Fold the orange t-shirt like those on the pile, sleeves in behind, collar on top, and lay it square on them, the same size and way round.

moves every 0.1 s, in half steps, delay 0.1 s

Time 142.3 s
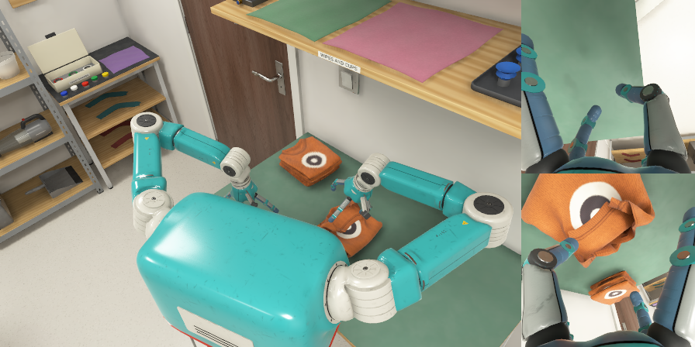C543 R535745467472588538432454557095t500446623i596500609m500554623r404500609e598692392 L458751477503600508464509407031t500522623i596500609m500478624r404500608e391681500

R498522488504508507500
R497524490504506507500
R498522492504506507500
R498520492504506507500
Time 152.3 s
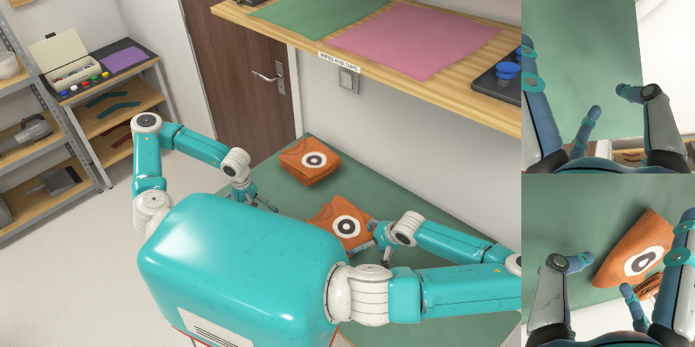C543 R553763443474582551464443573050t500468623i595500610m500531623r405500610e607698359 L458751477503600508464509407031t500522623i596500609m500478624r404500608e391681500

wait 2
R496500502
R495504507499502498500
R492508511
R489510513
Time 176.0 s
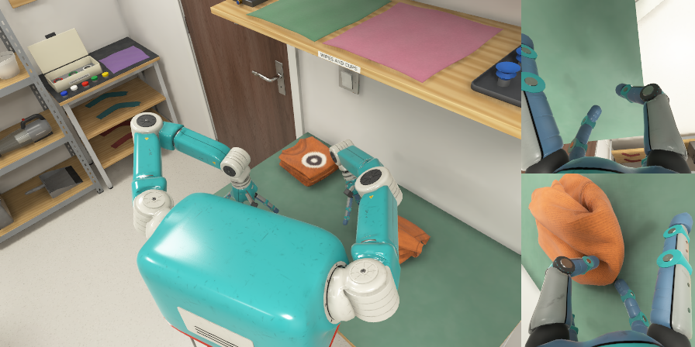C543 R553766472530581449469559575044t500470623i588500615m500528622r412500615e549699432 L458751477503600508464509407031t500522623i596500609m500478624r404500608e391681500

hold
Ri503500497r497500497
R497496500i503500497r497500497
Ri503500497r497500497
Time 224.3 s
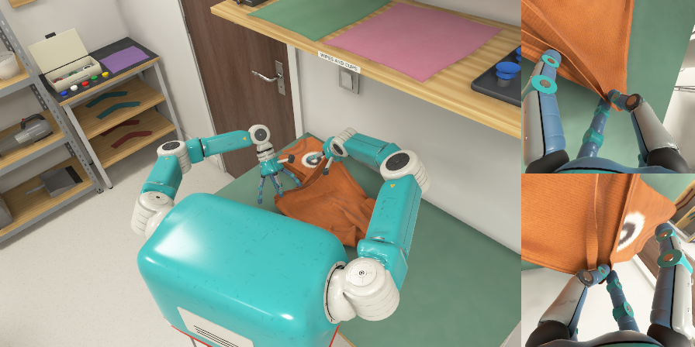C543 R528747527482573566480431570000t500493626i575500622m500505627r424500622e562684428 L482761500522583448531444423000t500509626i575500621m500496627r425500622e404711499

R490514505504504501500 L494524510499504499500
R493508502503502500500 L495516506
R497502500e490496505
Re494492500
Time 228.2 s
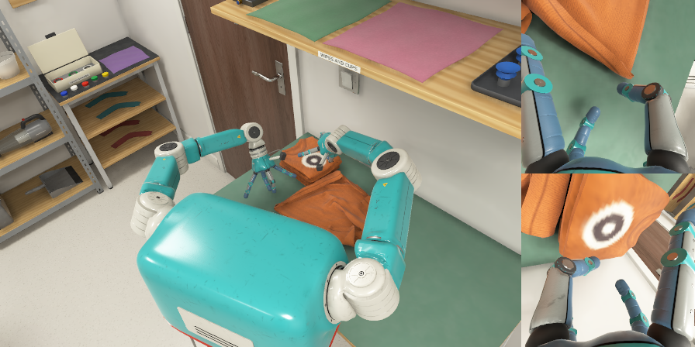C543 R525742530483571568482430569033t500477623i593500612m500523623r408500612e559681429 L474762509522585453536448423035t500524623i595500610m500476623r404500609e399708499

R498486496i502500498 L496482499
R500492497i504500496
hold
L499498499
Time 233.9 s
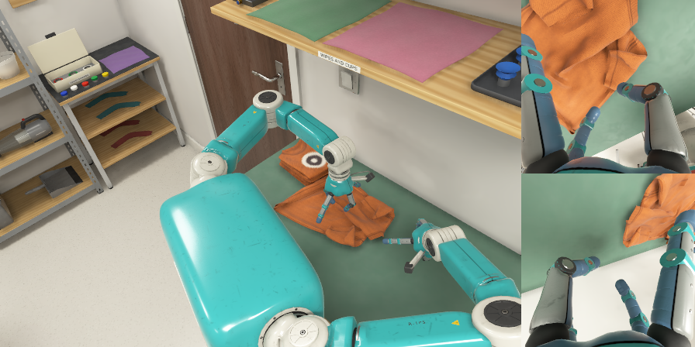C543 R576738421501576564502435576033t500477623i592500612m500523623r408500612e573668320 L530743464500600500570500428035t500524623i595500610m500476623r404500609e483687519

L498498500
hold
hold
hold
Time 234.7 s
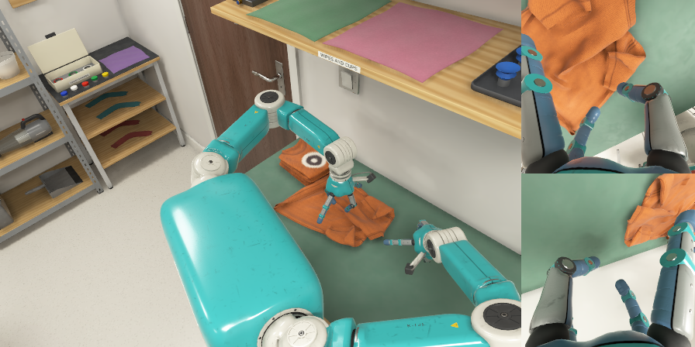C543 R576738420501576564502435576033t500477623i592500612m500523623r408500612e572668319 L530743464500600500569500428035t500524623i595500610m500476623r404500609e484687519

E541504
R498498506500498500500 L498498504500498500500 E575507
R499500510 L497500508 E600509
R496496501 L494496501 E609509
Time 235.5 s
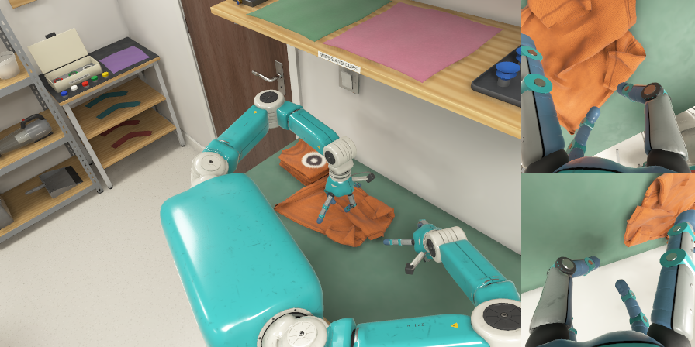C543 R577738420501576564502436576033t500477623i592500612m500523623r408500612e572668319 L530743464500600500569500428035t500524623i595500610m500476623r404500609e484687519

hold
hold
R500498500
hold
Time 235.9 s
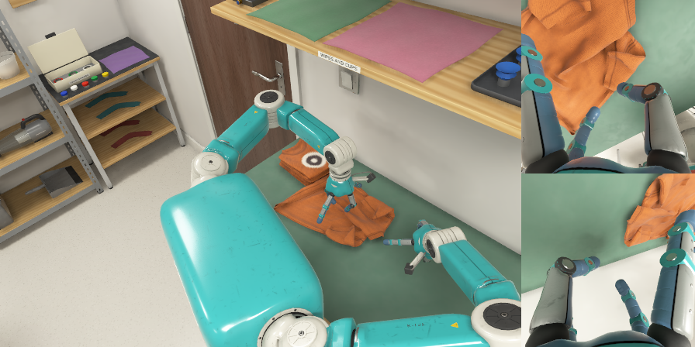C543 R576738420502576564502436576033t500477623i592500612m500523623r408500612e572668319 L530743463500600500569500428035t500524623i595500610m500476623r404500609e484687519

L498498499
L504502495502496501500
L512508492505492504500
L517514488506488508500
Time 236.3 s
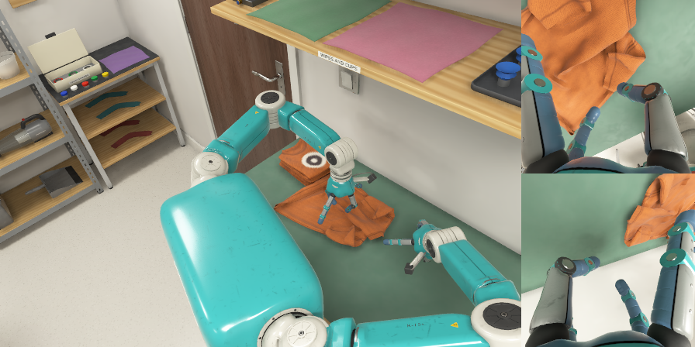C543 R576738420502576564502436576033t500477623i592500612m500523623r408500612e572668319 L531744463498600501571502430035t500524623i595500610m500476623r404500609e486688518

L523520485508484509500
L525522482508480509500
L525524482508478512500
L524526483510478513500
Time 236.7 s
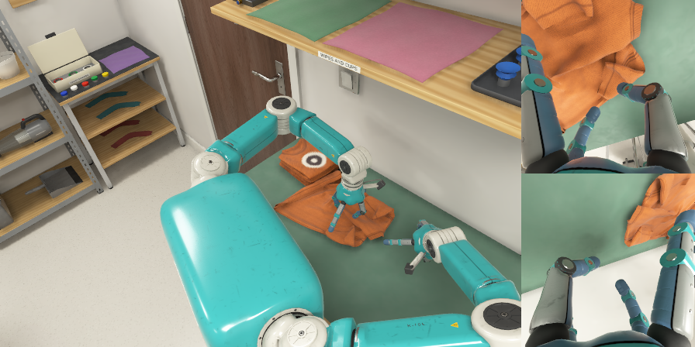C543 R576738420502576564502436576033t500477623i592500612m500523623r408500612e572668319 L536749460491599505578510439035t500524623i595500610m500476623r404500609e492690513

L523528485511476514500
L517528488511474514500
L510526490511474514500
L504526495508478512500
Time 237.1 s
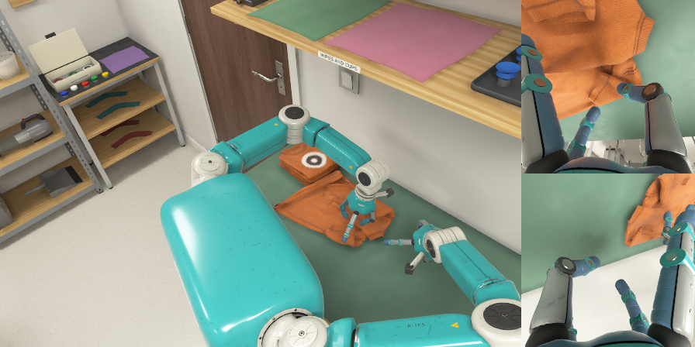C543 R576738420502576564502436576033t500477623i592500612m500523623r408500612e572668319 L540756457477597510587525458035t500524623i595500610m500476623r404500609e502694502

L498526499506484508500
L493526499505490507500
L491524498502492507500
L491520498501492506500
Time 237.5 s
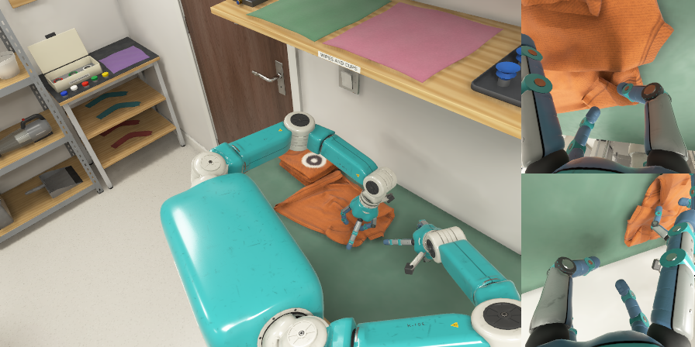C543 R576738420502576564502436576033t500477623i592500612m500523623r408500612e572668319 L539762457470595511589532467035t500524623i595500610m500476623r404500609e504698499

L494518501502494504500
L496512499
L496510499
L497506500
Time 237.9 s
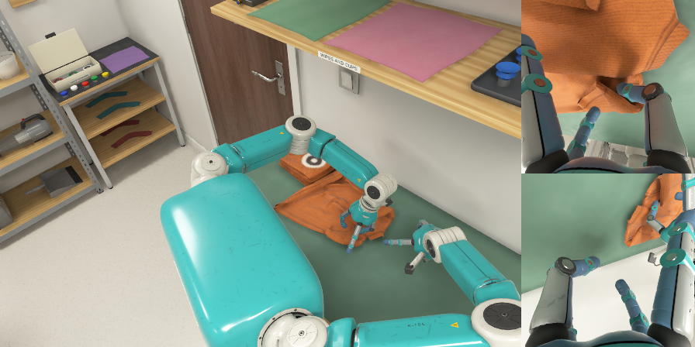C543 R576738420502576564502436576033t500477623i592500612m500523623r408500612e572668319 L539765457468594511589534470035t500524623i595500610m500476623r404500609e504700499

L497504500
L497502500
hold
hold
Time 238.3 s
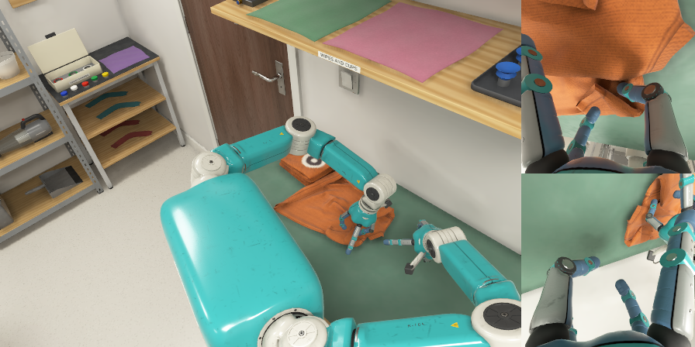C543 R576738420502576564502436576033t500477623i592500612m500523623r408500612e572668319 L538767457468594511589534470035t500524623i595500610m500476623r404500609e503701499

Lt500499500
L497498500t500495500m500504500
L497500500
L497500500t500495500
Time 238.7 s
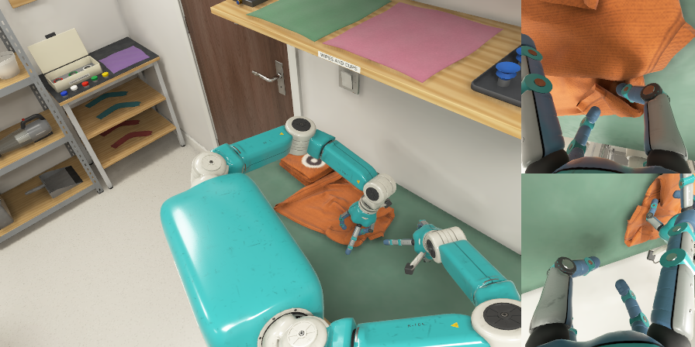C543 R576738420502576564502436576033t500477623i592500612m500523623r408500612e572668319 L538767457468594511589534470029t500521623i595500610m500478623r404500609e503701499

L494500501t500495500m500504500
L494500501t500495500m500504500
L496500502t500495500m500504500
L497500500t500495500m500504500
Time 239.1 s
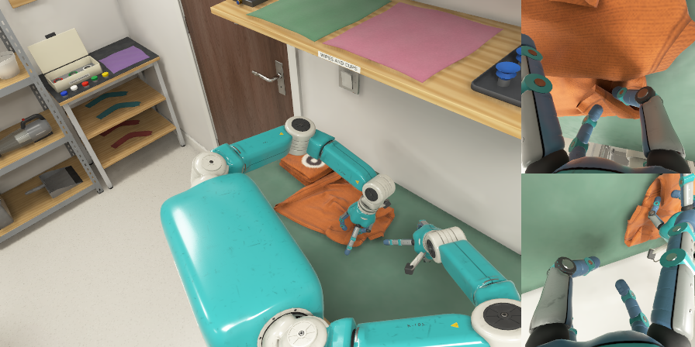C543 R576738420502576564502436576033t500477623i592500612m500523623r408500612e572668319 L538767457468594511589534470020t500515623i595500610m500482623r404500609e503701500

Lt500495500m500504500
Lt500495500m500504500
Lt500495500m500504500
Lt500495500m500505500
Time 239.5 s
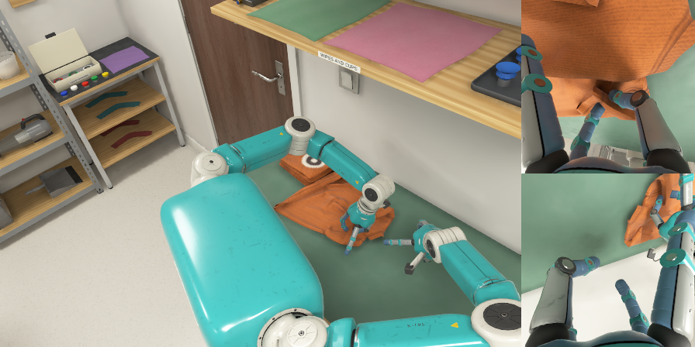C543 R576738420502576564502436576033t500477623i592500612m500523623r408500612e572668319 L538768457468594511589534469011t500510623i595500610m500486623r404500609e503701500

Lt500495500m500505500
Lt500495500m500505500
Lt500495500m500505500
Lt500495500m500505500
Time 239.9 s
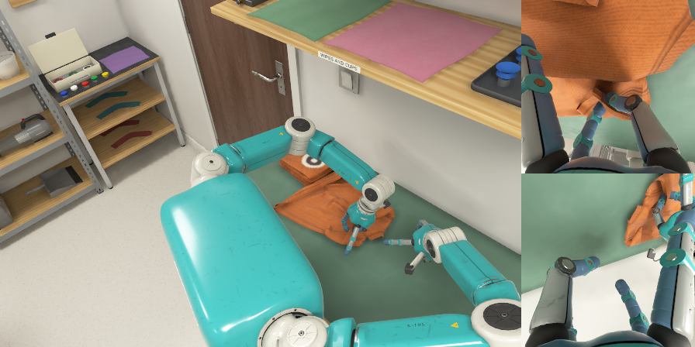C543 R576738420502576564502436576033t500477623i592500612m500523623r408500612e572668319 L538768457468594511589534469001t500505624i595500610m500490624r404500609e503701500

Lt500494499m500506499
Lm500509500
Lt500496498m500510500
Lt500488493i500500499m500517490r502500502
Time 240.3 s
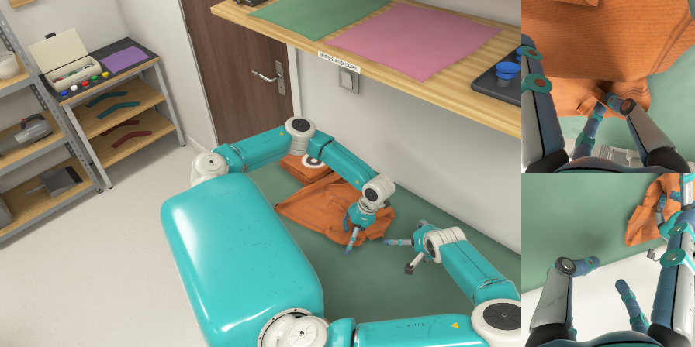C543 R576738420502576564502436576033t500477623i592500612m500523623r408500612e572668319 L538768457468594511589534469000t500504625i595500610m500491627r404500609e503701500

Lt500480487i497500502m500528479r504500503
Lt500474482i495500504m500534470r505500504
Lt500476483i495500504r505500504
Li496500503r505500504
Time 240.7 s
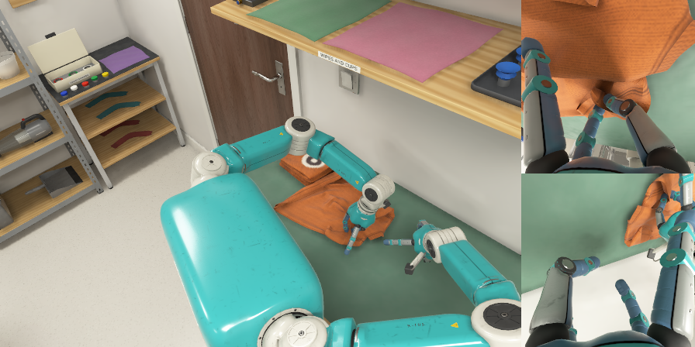C543 R576738420502576564502436576033t500477623i592500612m500523623r408500612e572668319 L538768457468594511589534469000t500501624i588500615m500489627r408500612e503701500

Li497500502r505500504
Lr506500504
Lr506500504
Li501500499r506500504
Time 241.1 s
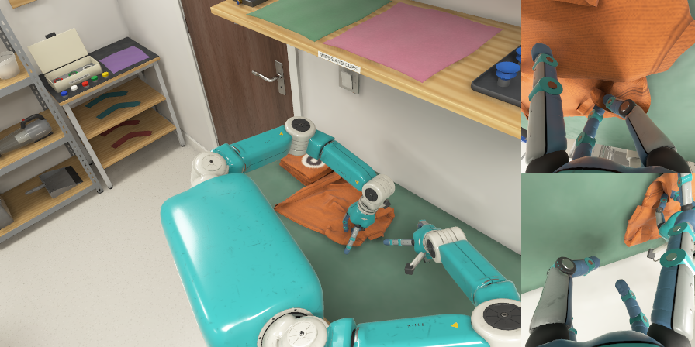C543 R576738420502576564502436576033t500477623i592500612m500523623r408500612e572668319 L538768457468594511589534469000t500501624i583500619m500489627r414500616e503701500

Rt500499500m500501500 Lr506500503
R499500507500496500500 L497492497500500497500r506500503
R497504516500492500500 L495486496498502496500i503500498r505500503
R497508523502488501500 L495480496498504496500r505500502
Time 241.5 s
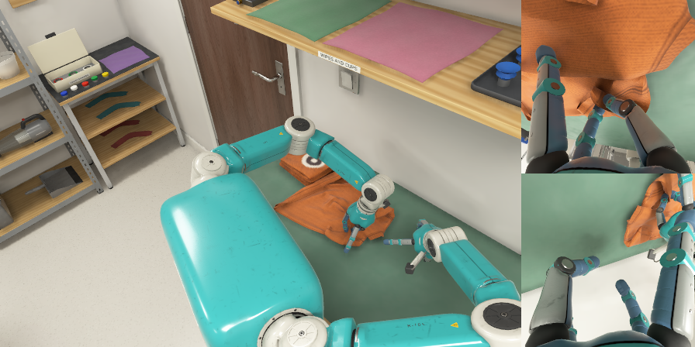C543 R576739422500576564500436576034t500476624i592500612m500524623r408500612e572669321 L537767457469595511589533469000t500501624i581500620m500489627r421500620e503701500

R497510526503486500500 L494478495497504495500
R496510530501482498500 L494478492498504493500
R495512535500480500500 L491478492496504492500
R494516539502480501500 L489476491496506492500
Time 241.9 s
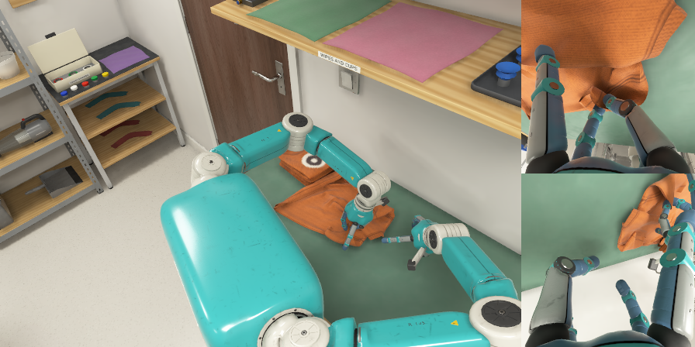C543 R576741427493576565492435576034t500476624i592500612m500524623r408500612e574674324 L536763456473596510590529466000t500501624i582500619m500489627r425500622e502699502

R493516541503480500500 L488476490496506492500
R493518543503478500500 L487478487496506489500
R492520545501476498500 L486482486494508488500
R491522546501474498500e496542553 L484484485493510489500
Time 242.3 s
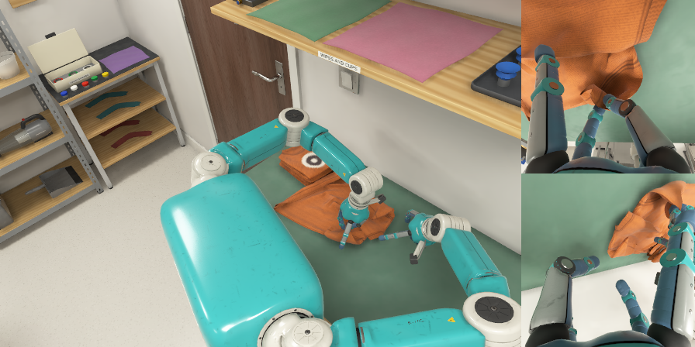C543 R574746438481575563479434572034t500476624i592500612m500524623r408500612e575688335 L534758453482598508589519460000t500501624i582500619m500489627r425500622e499696505

R489522548503474500500 L481486482493510489500
R486522548503480500500 L476486478493512489500
R484526549503486500500 L472488477494512488500
R483526553 L472488477493512487500
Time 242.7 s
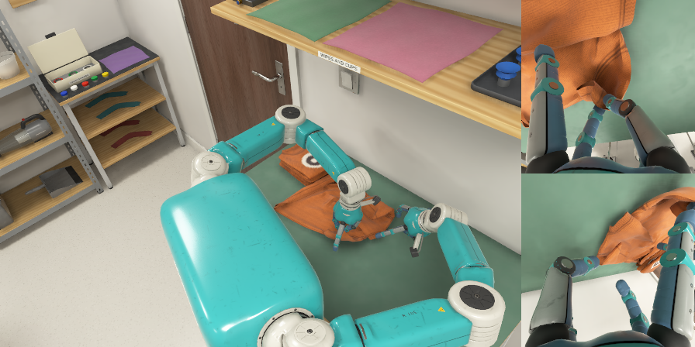C543 R572752448471574561468433567034t500476624i592500612m500524623r408500612e572697347 L530756449491600505587510452000t500501624i582500619m500489627r425500622e497695508

R480530553500498500500 L474492479492512488500
R480528553 L475494480492512488500
R481528549 L475496480493512489500
R482524545 L475500480492512491500
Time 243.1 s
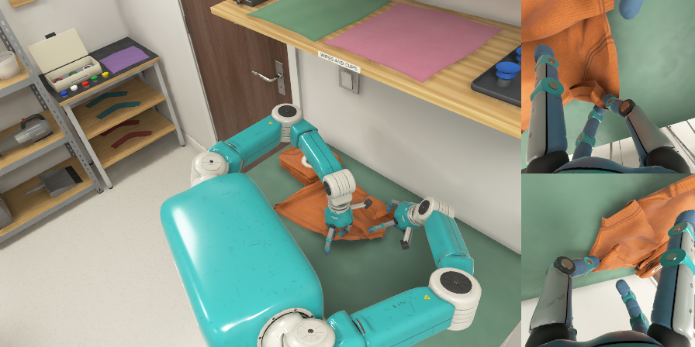C543 R568759460470574560467433566034t500476624i592500612m500524623r408500612e567703359 L525755444501600500583499444000t500501624i582500619m500489627r425500622e495696510

R483522537e477512544 L477502481492510491500
R485518531 L479506485494510492500
R488514524 L480508486494510492500
R490510518 L480508486494510492500
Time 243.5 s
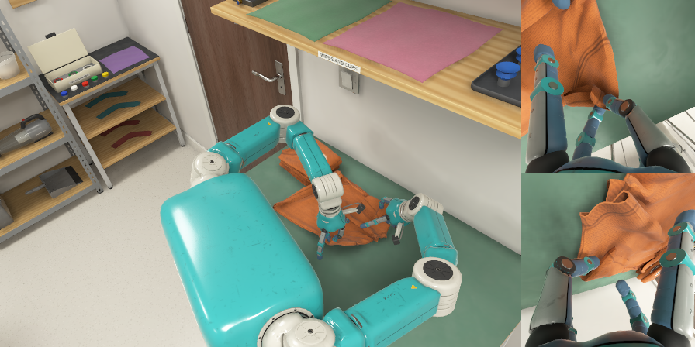C543 R565763467470574560467433566034t500476624i592500612m500524623r408500612e563705367 L521757441507600494578491438000t500501624i583500619m500489627r425500622e493698512

R490508515 L481508485494510492500
R491506511 L484510487495508493500
R492504509 L486510489495506496500
R495502506 L486508491495506496500
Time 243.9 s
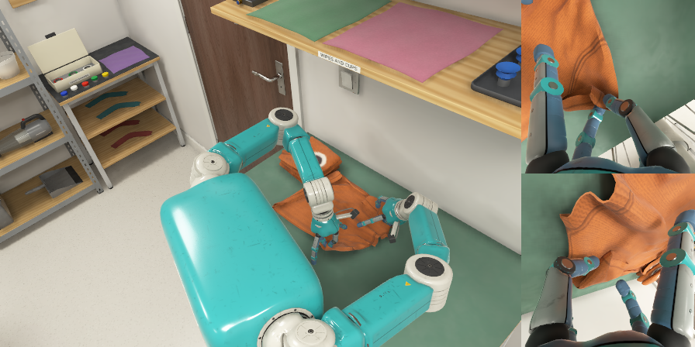C543 R563765469470574560467433566034t500476624i592500612m500524623r408500612e561707369 L518759439511599490574485434000t500501624i583500619m500489627r425500622e491700513

R496500505 L489506494497506495500
hold
R497498500 L497498497
R498498499
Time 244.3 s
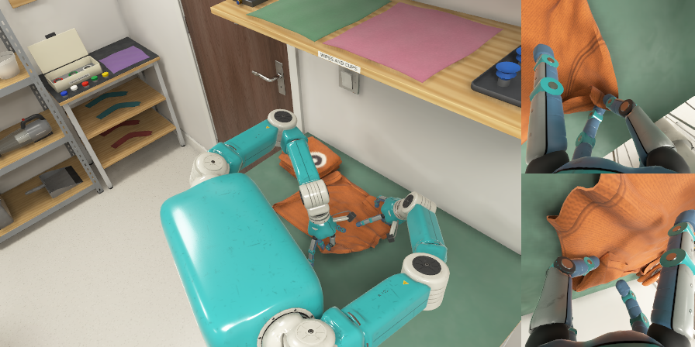C543 R563766470470574560467433566034t500476624i592500612m500524623r408500612e560708371 L517761438513598488571482432000t500501624i583500619m500489627r425500622e490702513

hold
hold
hold
R497496503t500506500m500495500
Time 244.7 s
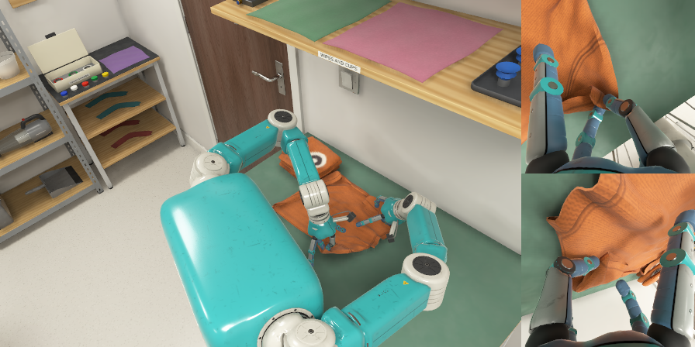C543 R563766470470574560467433566034t500476624i592500612m500524623r408500612e560708371 L517761437513598488571482432000t500501624i583500619m500489627r425500622e490702513

R494496508
R492496509t500506500m500495500
R494496508t500506500m500494500
Rt500506500m500495500
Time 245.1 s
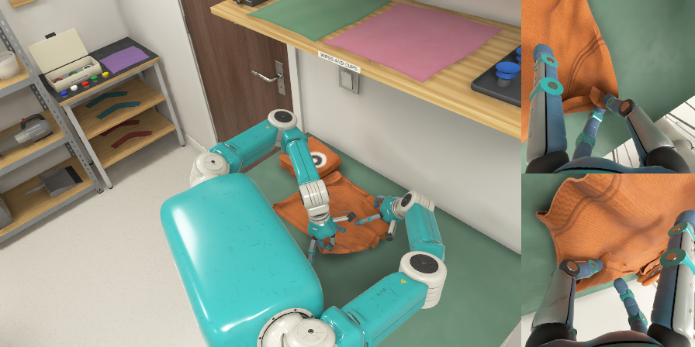C543 R562766472470574560467433566023t500483624i592500612m500519623r408500612e558708372 L517761437513598488571482432000t500501624i583500619m500489627r425500622e490702513

R496498502t500506500m500494500
Rt500506500m500494500
R497500500t500506500m500494500
Rt500506500m500494500
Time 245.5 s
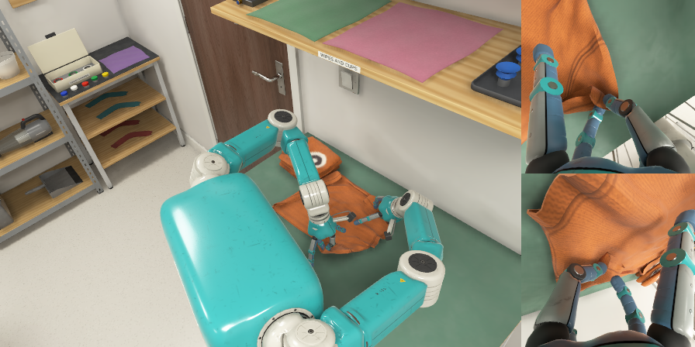C543 R561766472470574560467433566009t500490624i592500612m500512624r408500612e558708373 L517761437513598488571482432000t500501624i583500619m500489627r425500622e490702513

R497500500t500506499m500494499
R497500500t500506499m500494499
R497502500t500506499m500494499
Rt500505500m500495500
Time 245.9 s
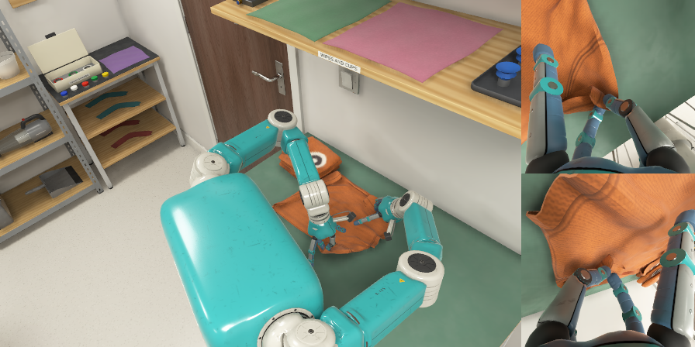C543 R561767473470574560467433566000t500496623i592500612m500507624r408500612e558708373 L517761437513598488571482432000t500501624i583500619m500489627r425500622e490702513

R496500499t500505500m500493502
Rm500492500
R498498499t500504498m500490498
Rt500511493i503500497m500482491r497500497
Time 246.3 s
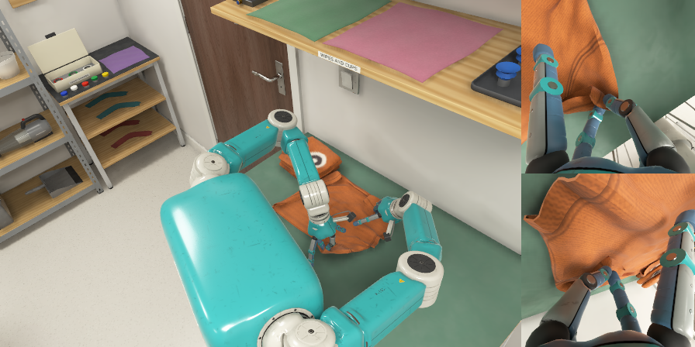C543 R561767472470574560467433566000t500497626i592500612m500506627r408500612e558709373 L517761437513598488571482432000t500501624i583500619m500489627r425500622e490702513

Rt500519487i501500499m500472482r499500499
Rt500525482i498500501m500463472r502500502
R498498499i496500503r504500503
Ri496500503r504500503
Ri498500502r504500503
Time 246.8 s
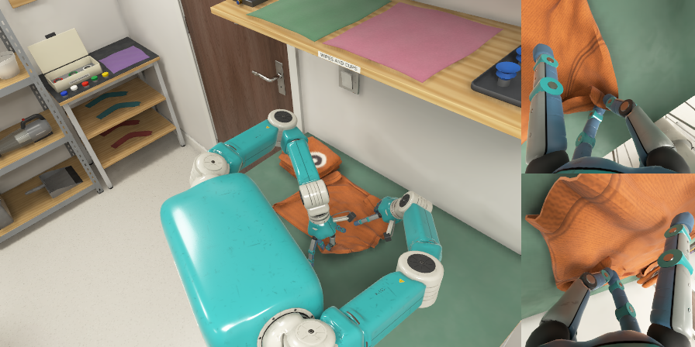C543 R561767472470574560467433566000t500500623i587500616m500506627r411500615e558709373 L517761437513598488571482432000t500501624i583500619m500489627r425500622e490702513

Rr504500503
Rr503500502
Ri499500500
Ri499500501
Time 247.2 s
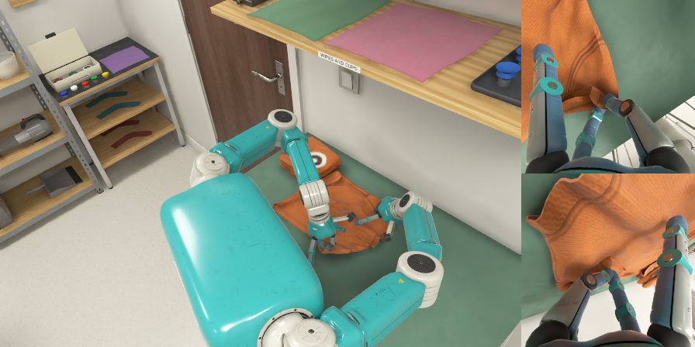C543 R561767472470574560467433566000t500500623i585500617m500506627r415500618e558709373 L517761437513598488571482432000t500501624i583500619m500489627r425500622e490702513

Ri498500501
Ri496500502
Ri498500501
Ri497500501
Rt500521485i498500501m500463473r497500498
R498494499t500510491i502500499m500475482r494500496
R498492499t500490499i510500493m500500494
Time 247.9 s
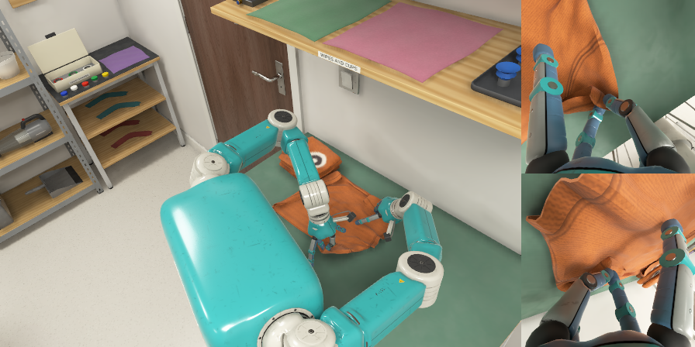C543 R561767472470574560467433566000t500500623i580500620m500506627r417500619e558709373 L517761437513598488571482432000t500501624i583500619m500489627r425500622e490702513

R500490497t500476500i511500493m500521498r490500492
R500490497t500477500i511500492m500522497r493500494
R503490497i509500493
R501492496t500492500
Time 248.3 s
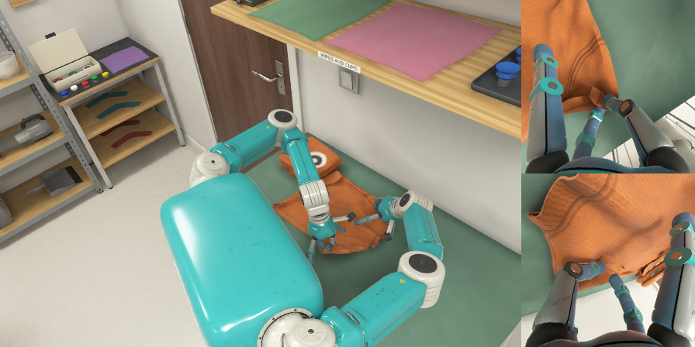C543 R561766472470574560467433566021t500481623i591500613m500516624r411500615e558708372 L517761437513598488571482432000t500501624i583500619m500489627r425500622e490702513

R502494494
R503494493
R505494491
R506496489
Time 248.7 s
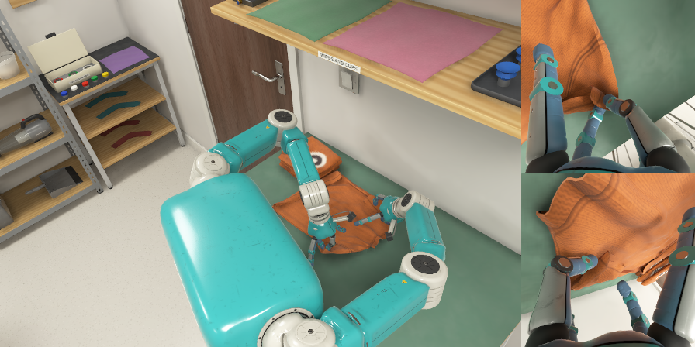C543 R562765471470574560467433566040t500473623i596500609m500526623r411500615e560707371 L517761437513598488571482432000t500501624i583500619m500489627r425500622e490702513

R506496487
R507496485
R507496488
R507496488
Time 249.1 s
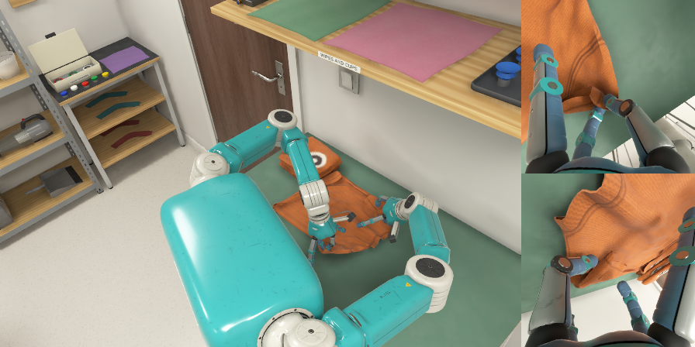C543 R564765468470574560467433566040t500473623i596500609m500527623r411500615e561707368 L517761437513598488571482432000t500501624i583500619m500489627r425500622e490702513

R506496489
R505498491
hold
hold
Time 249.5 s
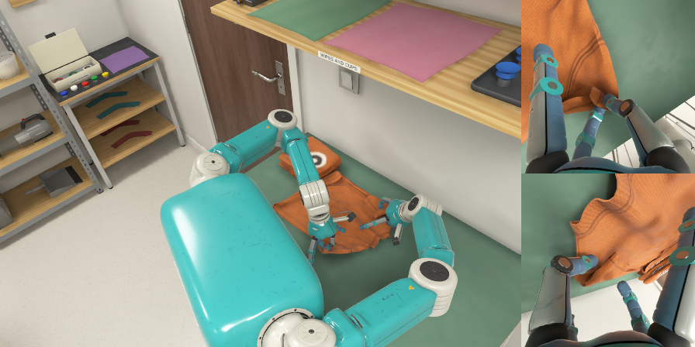C543 R565765466470574560467433566040t500473623i596500609m500527623r411500615e562707367 L517761437513598488571482432000t500501624i583500619m500489627r425500622e490702513

hold
R499498502t500503499m500497499r493500494
R496500505t500508497i498500502m500490496r494500495
R494502508500502500500t500504499i500500501m500495499r493500494
